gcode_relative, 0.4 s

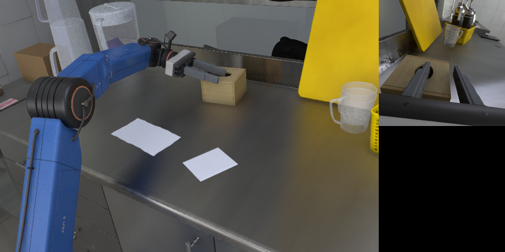R 1084 -21 945, 22 -95 -23, -97 -23 4, 52. Camera 221 -695 1432, 61 59 -52, 64 -76 -11

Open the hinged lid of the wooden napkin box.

G91 G1 X0.0 Y0.4 Z0.0 A0.0 B0.0 C0.0 S47.5
